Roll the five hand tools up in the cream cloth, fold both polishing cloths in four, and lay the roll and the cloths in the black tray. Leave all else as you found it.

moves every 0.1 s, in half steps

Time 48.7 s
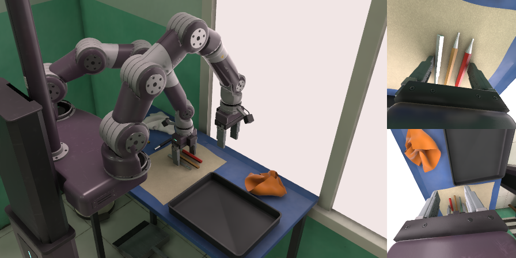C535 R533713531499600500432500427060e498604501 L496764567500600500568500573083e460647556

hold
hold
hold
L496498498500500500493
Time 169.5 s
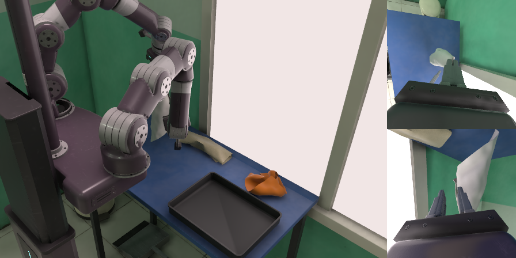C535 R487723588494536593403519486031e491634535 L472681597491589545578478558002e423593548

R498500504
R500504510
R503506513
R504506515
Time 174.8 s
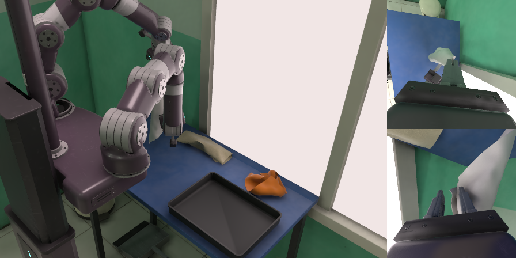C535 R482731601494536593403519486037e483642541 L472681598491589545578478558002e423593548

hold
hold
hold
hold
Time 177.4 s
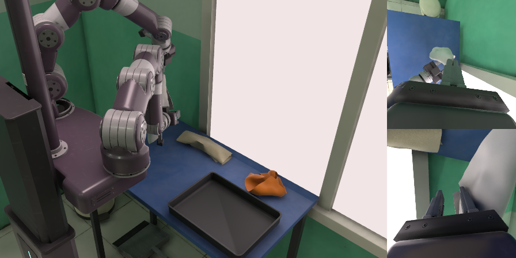C535 R483733605526536590404519520040e467644545 L472681598491589545578478558002e423593548

hold
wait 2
R502496499
hold
R504494499
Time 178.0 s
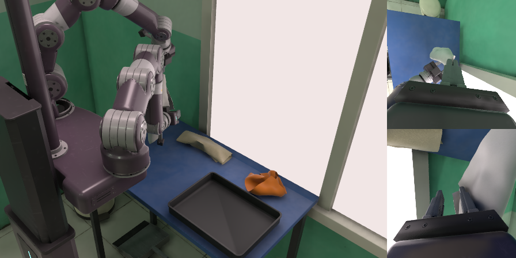C535 R484732605526536590404519520040e467644545 L472681598491589545578478558002e423593548

R507494499
R508494501
R508492501
R507492499
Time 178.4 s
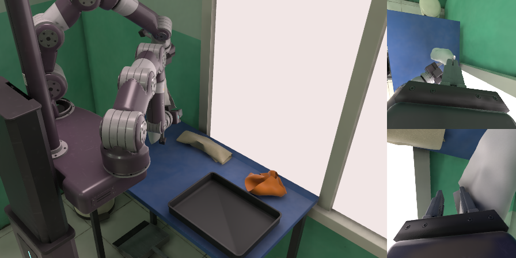C535 R485731605525536590404519520040e469643545 L472681598491589545578478558002e423593548

hold
hold
hold
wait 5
R503496495500500500503
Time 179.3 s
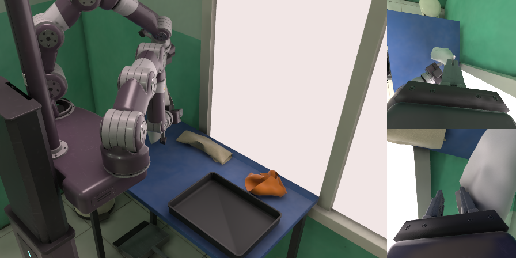C535 R486731605526536590404519520040e469642545 L472681598491589545578478558002e423593548

R505494491500500500509
R508490484
R510490477
R507492474500492500500
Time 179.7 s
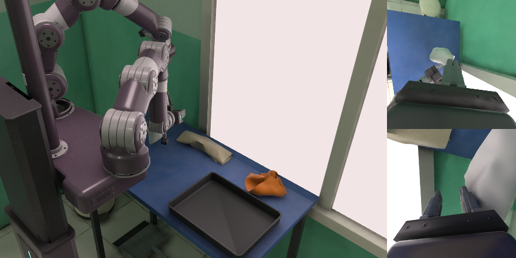C535 R488729602525536590404519519049e471641544 L472681598491589545578478558002e423593548

R506492478501484502500
R504494479500478503500
R503496478500474503496
R500496477502472503500
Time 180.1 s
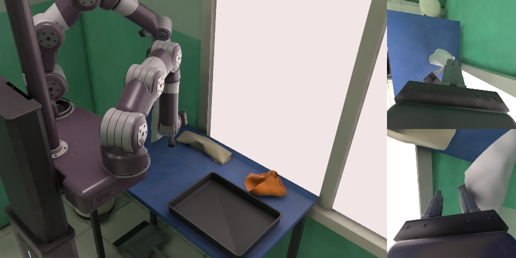C535 R489729598511537592402518505045e481639541 L472681598491589545578478558002e423593548

R500496477502472503500
R500496474500472503500
R500494474500472503496
R502496476500472503500
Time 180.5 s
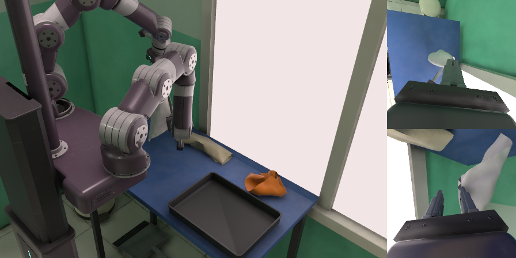C535 R489728592490536593403516483041e492639536 L472681597491589545578478558002e423593548

R500496477500474503500
R499496483501480502500
R499498488501486502500
R499498493
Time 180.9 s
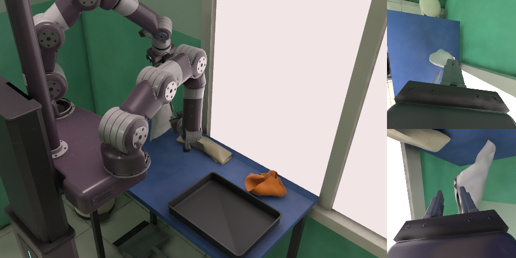C535 R489728589478536591405515471041e499639532 L472681597491589545578478558002e423593548

hold
hold
hold
hold
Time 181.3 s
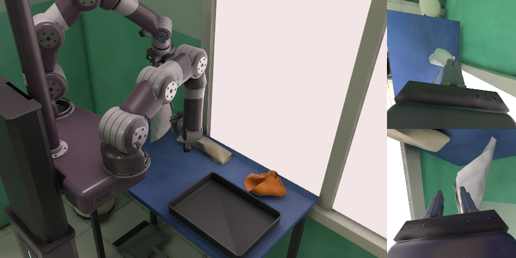C535 R489728589477536590406514470041e500639532 L472681597491589545578478558002e423593548

hold
hold
hold
hold
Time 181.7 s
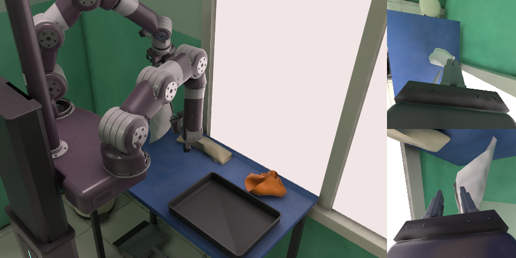C535 R489728589477536590406514470041e500639532 L472681597491589545578478558002e423593548

hold
hold
hold
hold
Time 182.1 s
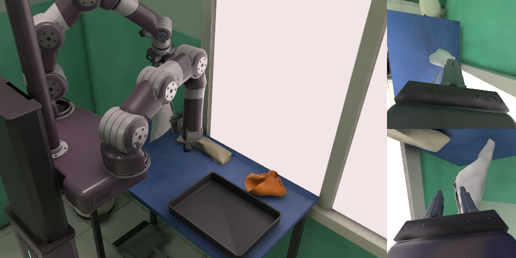C535 R489728589477536590406514470041e500639532 L472681597491589545578478558002e423593548

hold
hold
hold
hold
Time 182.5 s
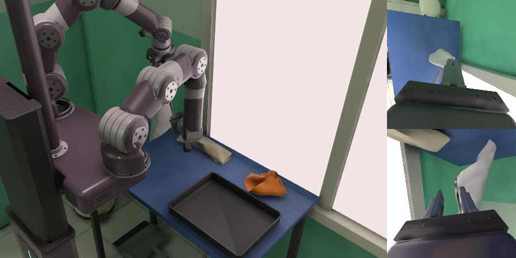C535 R489728589477536590406514470041e500639532 L472681597491589545578478558002e423593548

hold
hold
hold
hold
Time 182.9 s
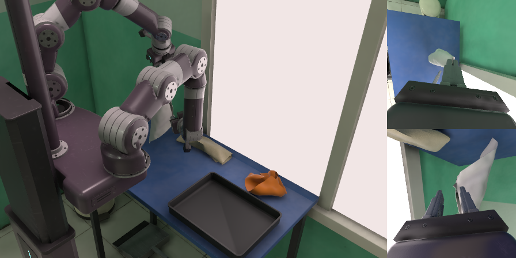C535 R489728589477536590406514470041e500639532 L472681597491589545578478558002e423593548

hold
hold
hold
hold
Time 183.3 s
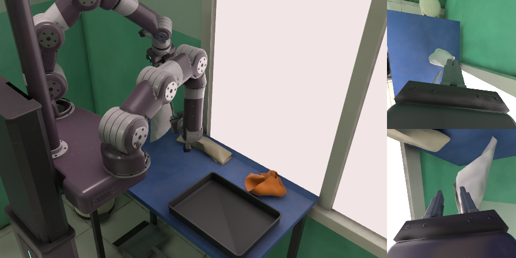C535 R489728589477536590406514470041e500639532 L472681597491589545578478558002e423593548

hold
hold
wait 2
R498496504500500500480
R496492508
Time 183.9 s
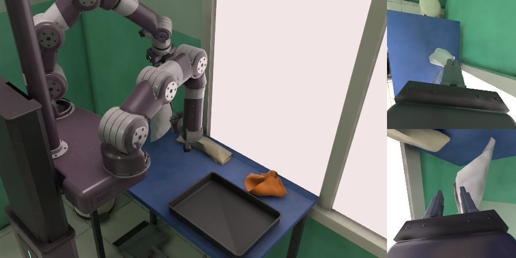C535 R489727589477536590406514470041e500639532 L472681597491589545578478558002e423593548

R496492508
R496494508
hold
R496502511
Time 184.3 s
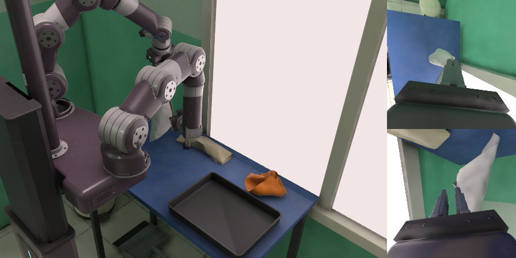C535 R489726591477536590406514470021e498638532 L472681597491589545578478558002e423593548

R482524565
R469544613
R474534584
R489510529499500498480
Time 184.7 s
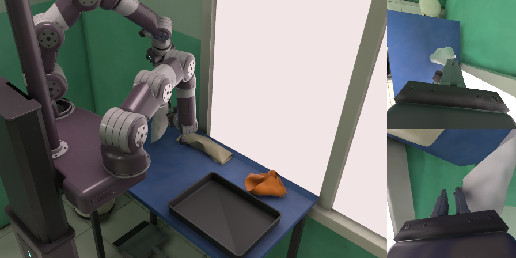C535 R484733608476536590406514470021e491646539 L472681598491589545578478558002e423593548

hold
hold
hold
hold
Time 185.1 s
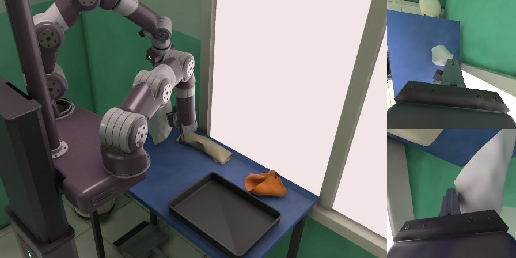C535 R484733608476536590406514470000e490646539 L472681597491589545578478558002e423593548

hold
hold
hold
hold
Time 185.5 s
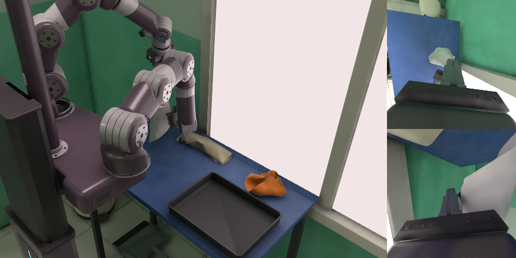C535 R484733608477536590406514470000e490646539 L472681598491589545578478558002e423593548

hold
hold
hold
hold
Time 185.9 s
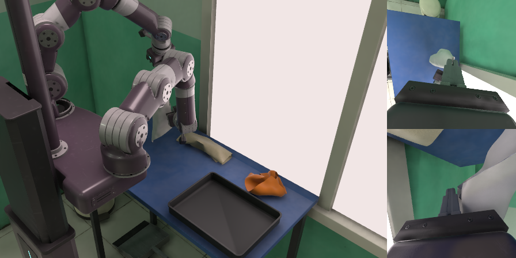C535 R484733608477536590406514470000e490646539 L472681598491589545578478558002e423593548

R502498499500500500510
R507498499500500500519
R513498500
R518500501500500500512
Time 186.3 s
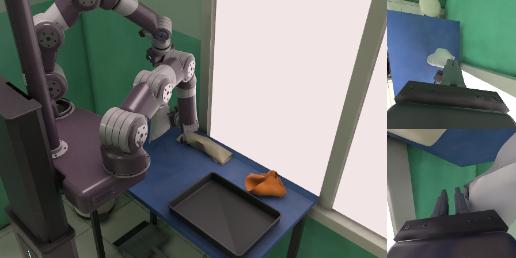C535 R486733609477536590406514470019e492646539 L472681597491589545578478558002e423593548

R520504500
R519508498
R513512495
R507516492502500499505
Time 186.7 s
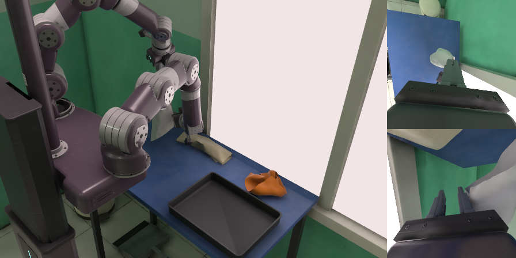C535 R490735609476536590406514470031e494649538 L472681597491589545578478558002e423593548

R501520489
R497518490
R490512490
R480506490
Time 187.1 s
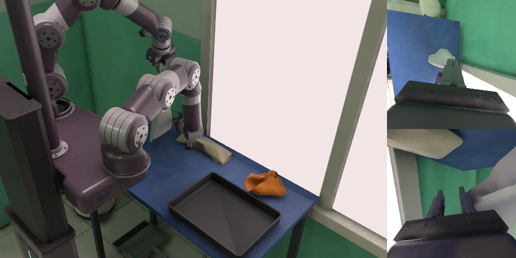C535 R489739607476536590406515470036e495652538 L472681597491589545578478558002e423593548

R477502490
R478502492
R483502495
R489500496
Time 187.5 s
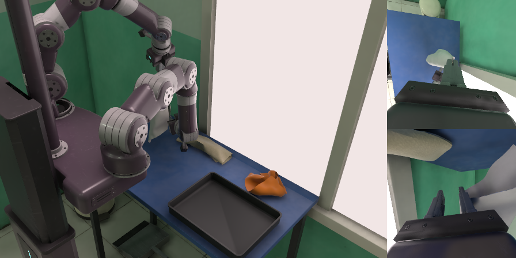C535 R485740605477536590406515470036e492653539 L472681597491589545578478558002e423593548

hold
hold
hold
hold
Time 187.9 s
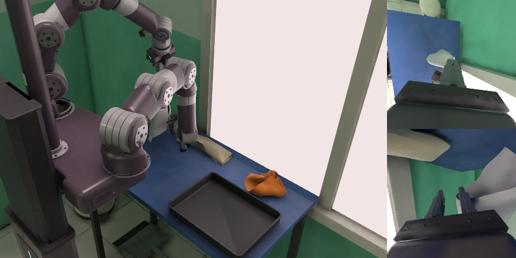C535 R485740605477536590406515470036e492653539 L472681597491589545578478558002e423593548

hold
hold
hold
hold
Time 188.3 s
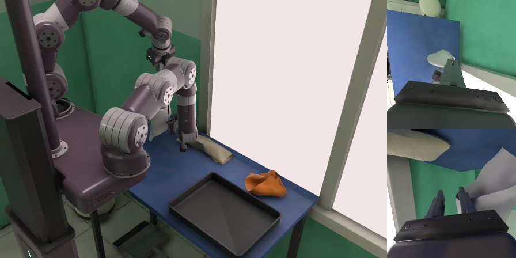C535 R485740605477536590406515470036e492653539 L472681597491589545578478558002e423593548

hold
hold
hold
hold
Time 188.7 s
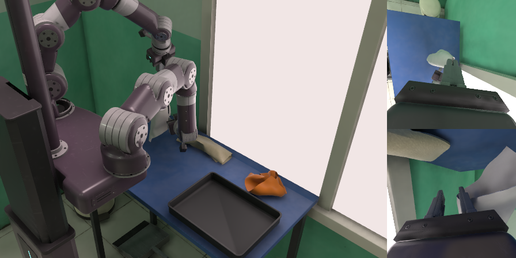C535 R485740605477536590406515470036e492653539 L472681597491589545578478558002e423593548

hold
hold
hold
hold
hold
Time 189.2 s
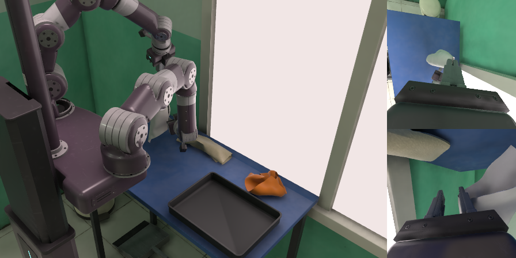C535 R485740605477536590406515470036e492653539 L472681597491589545578478558002e423593548

R493498498500500503500
R486500495
R478500492500500503500
R471500489498500504500
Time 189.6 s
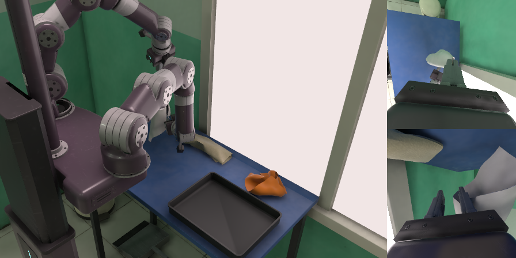C535 R481740604476536590405512470036e491653540 L472681597491589545578478558002e423593548

R466502489498500504500
R463502488499500506500
R463500486499500506500
R465498487498500504500
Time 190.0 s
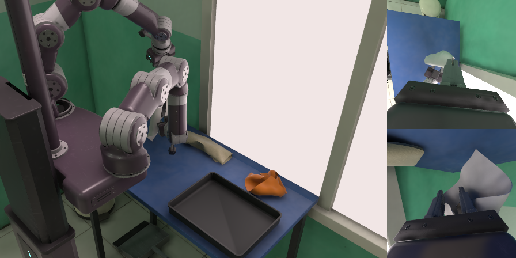C535 R474741602475536590405508470036e486652541 L472681598491589545578478558002e423593548

R465496487498500504500
R465494487499500506500
R463492488499500506500
R463492488499500506500
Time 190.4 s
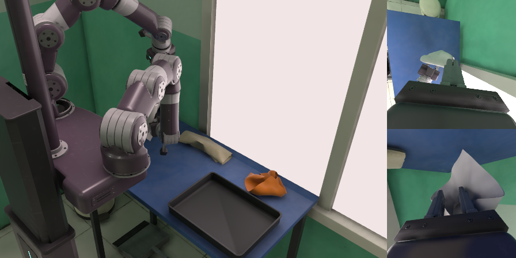C535 R466740599474536589405504470036e481651543 L472681598491589545578478558002e423593548

R465492487499500506500
R465490487499500506500
R466488489499498506500
R469490489498498504500
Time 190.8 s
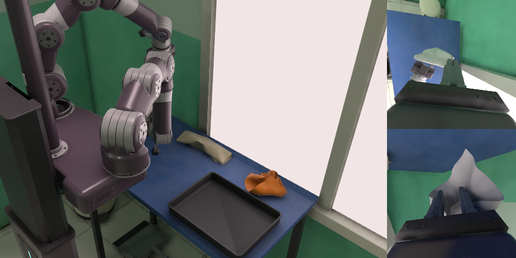C535 R459738597472536589405500470036e475649544 L472681598491589545578478558002e423593548

R478492492498500504500
R485494494
hold
hold
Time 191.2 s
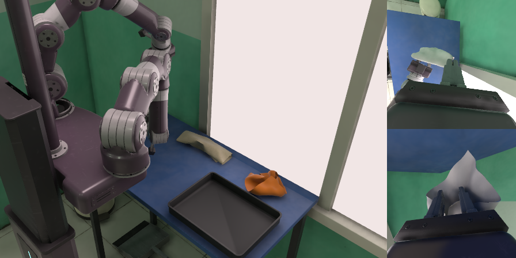C535 R456737596472536589405499470036e473648544 L472681598491589545578478558002e423593548

hold
hold
hold
hold
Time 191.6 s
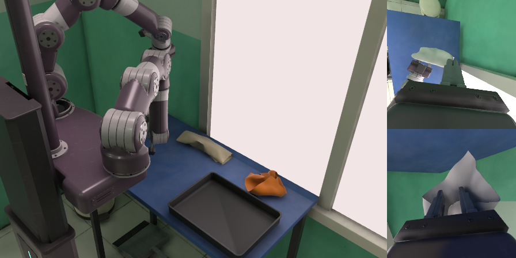C535 R456737596472536589405499470036e473648544 L472681598491589545578478558002e423593548

hold
hold
hold
hold
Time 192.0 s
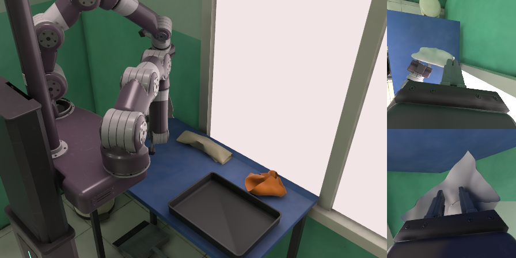C535 R456737596472536589405499470036e473648544 L472681598491589545578478558002e423593548

hold
hold
hold
hold
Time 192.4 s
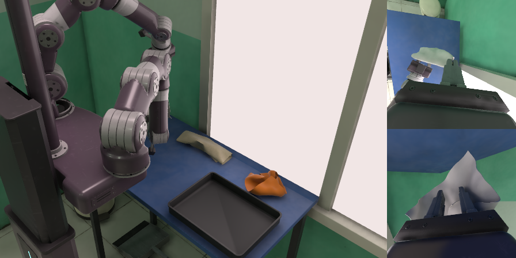C535 R456737596472536589405499470036e473648544 L472681598491589545578478558002e423593548

hold
hold
hold
hold
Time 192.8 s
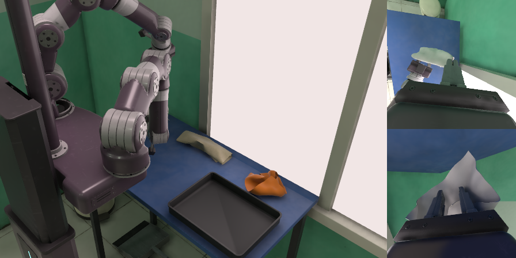C535 R456737596472536589405499470036e473648544 L472681598491589545578478558002e423593548

hold
hold
hold
hold
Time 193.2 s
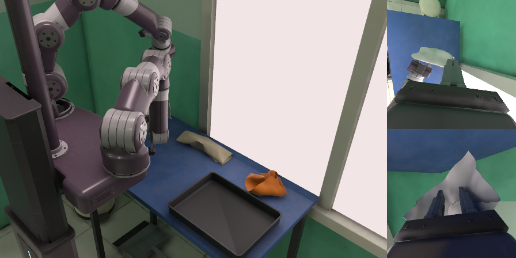C535 R456737596472536589405499470036e473648544 L472681598491589545578478558002e423593548

hold
hold
hold
hold
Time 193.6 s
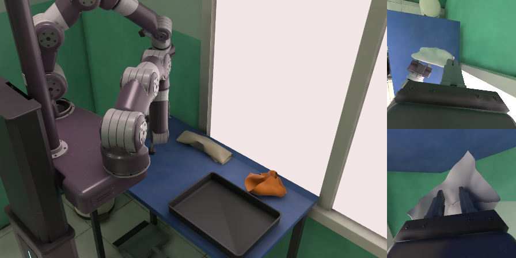C535 R456737596472536589405499470036e473648544 L472681598491589545578478558002e423593548

hold
hold
hold
hold
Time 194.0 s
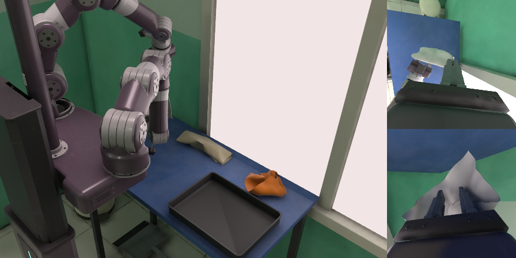C535 R456737596472536589405499470036e473648544 L472681598491589545578478558002e423593548

hold
hold
hold
hold
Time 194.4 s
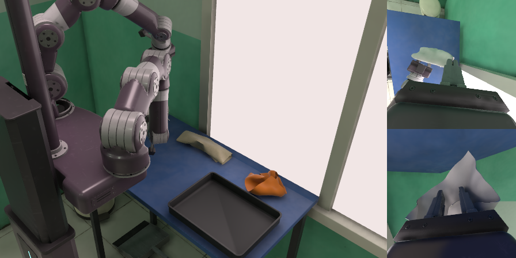C535 R456737596472536589405499470036e473648544 L472681598491589545578478558002e423593548

hold
hold
hold
hold
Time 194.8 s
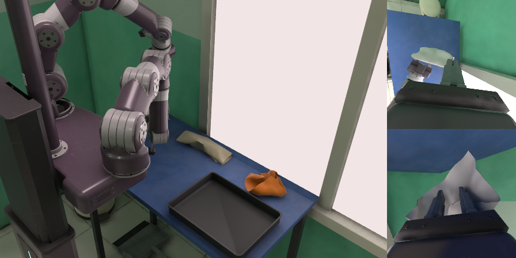C535 R456737596472536589405499470036e473648544 L472681598491589545578478558002e423593548

hold
hold
hold
hold
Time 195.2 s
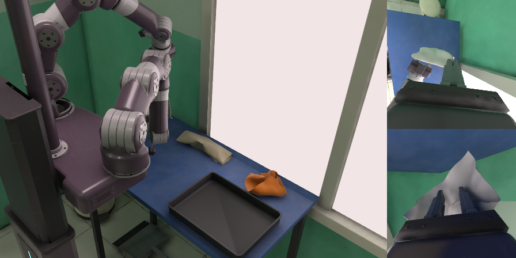C535 R456737596472536589405499470036e473648544 L472681598491589545578478558002e423593548

hold
hold
hold
hold
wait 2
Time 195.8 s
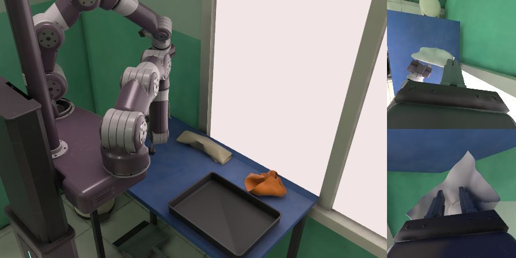C535 R456737596472536589405499470036e473648544 L472681598491589545578478558002e423593548

hold
hold
hold
hold
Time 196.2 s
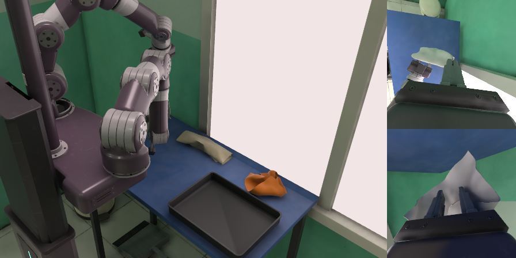C535 R456737596472536589405499470036e473648544 L472681598491589545578478558002e423593548

hold
hold
hold
hold
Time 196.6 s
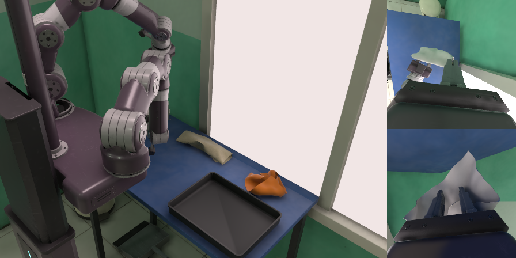C535 R456737596472536589405499470036e473648544 L472681598491589545578478558002e423593548

hold
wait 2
R500498497500500503500
R501498494499502506503
R504500492497504510500
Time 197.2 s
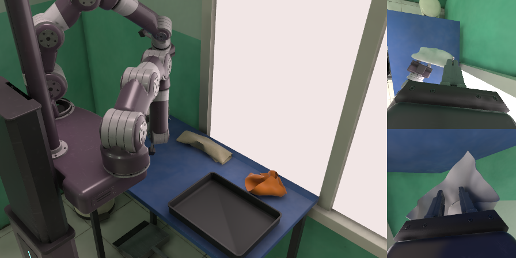C535 R456737596471536589405497470039e473648544 L472681598491589545578478558002e423593548

R507502489496506511500
R509502488495506514500
R509502488495506514503
R510502490495506514500
